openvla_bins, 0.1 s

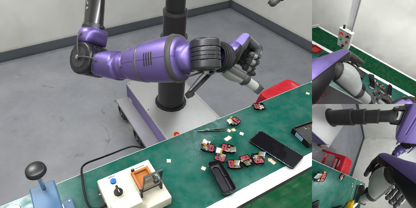R 362 -87 1033, 81 44 39, 0 -66 75, 26, tips 29 45 196, 29 119 197, 11 76 130, -17 71 116, -38 68 104. L 483 -297 949, -55 83 -9, -83 -52 22, 168, tips 26 18 216, 37 -182 218, 7 -183 219, -22 -184 213, -49 -181 180. Camera 767, 0 -75 -66

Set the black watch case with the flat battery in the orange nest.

134 131 138 129 125 126 39 128 128 128 128 128 128 128 128 128 128 128 128 128 128 128 128 128 128 128 128 128 255 128 128 128 128 128 128 128 128 128 128 128 128 128 128 128
